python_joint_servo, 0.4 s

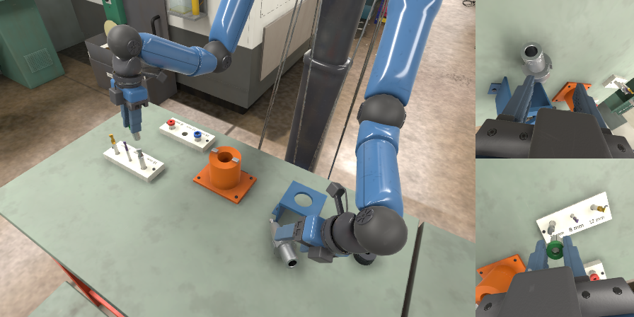R joints 7 24 97 0 -111 1, 586 -278 185, 17 -2 -99, -14 -99 0, 26. L joints 16 33 64 33 -108 15, 593 240 120, -6 -56 -83, 42 -77 49, 60. Torso joints 805. Base. Camera 938 313 694, -59 -39 -71, -58 81 3
right.servo_j([0.122, 0.416, 1.699, -0.001, -1.944, 0.016])
right.gripper.move(0.026)
left.servo_j([0.277, 0.574, 1.113, 0.581, -1.885, 0.262])
left.gripper.move(0.060)
torso.move(0.805)
base.move(0.000, 0.000, 0.000)

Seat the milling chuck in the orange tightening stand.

right.gripper.move(0.022)
left.servo_j([0.338, 0.605, 0.955, 0.615, -1.831, 0.314])
